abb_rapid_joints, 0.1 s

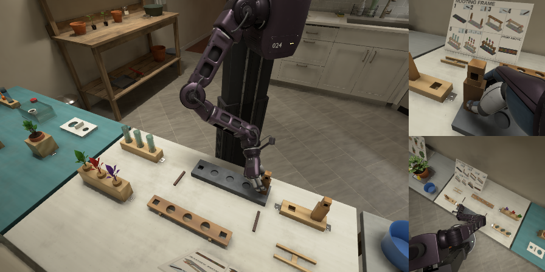R joints 15 44 -75 98 -30 -62 152, 400 -168 66, 45 36 -82, 68 -73 5, 16, tips 13 26 104, 19 55 105, 5 54 105, -9 36 47, -18 35 42. Torso joints 867. Base. Camera 774 -529 724, -71 24 -66, 33 95 0
MoveAbsJ [15.1,44.0,-75.2,98.5,-30.2,-61.7,151.8], vmax, fine, tool0;
g_MoveTo 15.8;
Set_thumb [13.0,26.1,104.1];
Set_index [19.3,54.6,105.4];
Set_middle [4.7,54.4,105.0];
Set_ring [-8.9,35.9,46.8];
Set_little [-18.5,35.5,42.3];
Set_torso [866.5];
Set_base [0.0,0.0,0.0];

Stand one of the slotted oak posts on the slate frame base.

MoveAbsJ [15.2,44.0,-75.1,98.6,-29.6,-61.8,151.3], vmax, fine, tool0;
g_MoveTo 0.9;
Set_thumb [13.6,35.3,101.0];
Set_index [18.7,49.5,104.1];
Set_middle [5.3,50.5,102.8];
Set_ring [-8.6,35.6,47.0];
Set_little [-18.1,35.0,42.7];
Set_base [-0.1,0.0,0.0];
